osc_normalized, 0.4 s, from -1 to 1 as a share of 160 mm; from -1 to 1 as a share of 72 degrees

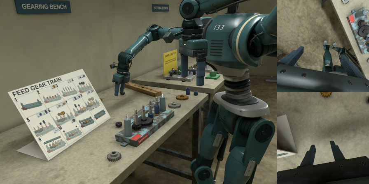R 511 -327 101, 21 -17 -96, -64 -77 -1, 44. L 324 261 307, 0 0 -100, 0 -100 0, 110. Base. Camera 618 923 492, -17 -94 -30, -98 19 -6

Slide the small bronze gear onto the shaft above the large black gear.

[0.362, -0.502, -0.066, -0.051, -0.060, 0.024, 0.20, 0.000, 0.000, 0.000, 0.000, 0.000, 0.000, -1.00, 0.000, 0.000, 0.000]
